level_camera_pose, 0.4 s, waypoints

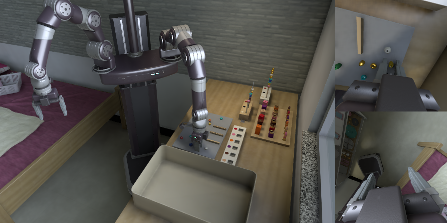R -556 651 900, 0 100 0, -97 0 -26, 94. L 122 927 936, 0 100 0, -42 0 -91, 24. Base. Camera 951, -3 59 81, 100 4 0
R361663475500600500403500474094 L531732484500600500458500409024 B500500500

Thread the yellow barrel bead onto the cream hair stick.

L531733484500600500458500409024 B500500499
